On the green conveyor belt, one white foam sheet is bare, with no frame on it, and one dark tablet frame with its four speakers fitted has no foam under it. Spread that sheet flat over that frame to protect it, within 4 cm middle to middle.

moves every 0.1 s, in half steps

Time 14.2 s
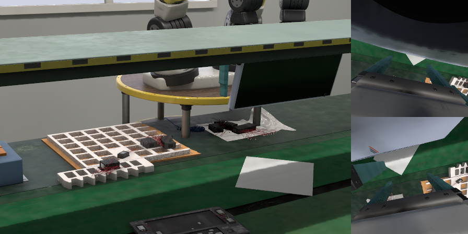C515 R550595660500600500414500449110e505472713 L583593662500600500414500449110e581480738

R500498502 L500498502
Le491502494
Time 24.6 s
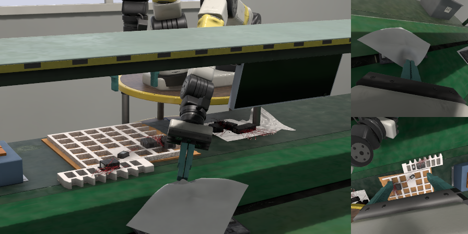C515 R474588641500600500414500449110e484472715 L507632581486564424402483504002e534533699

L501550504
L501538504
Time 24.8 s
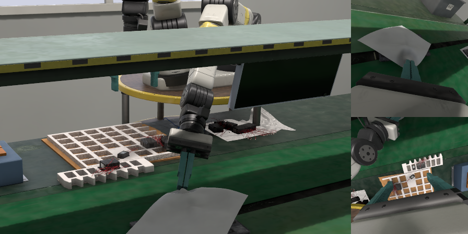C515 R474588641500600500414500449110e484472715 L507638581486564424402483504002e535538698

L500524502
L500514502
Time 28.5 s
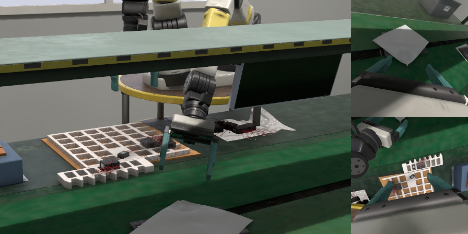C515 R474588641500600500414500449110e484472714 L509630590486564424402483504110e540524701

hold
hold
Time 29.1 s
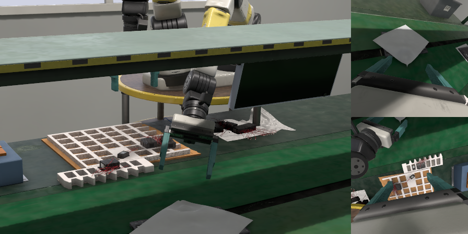C515 R474588641500600500414500449110e484472714 L509630590486564425402483504110e539524701

hold
hold
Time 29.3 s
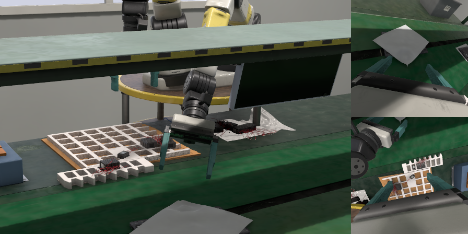C515 R474588641500600500414500449110e484472714 L509630590486564425402483504110e539524701

done
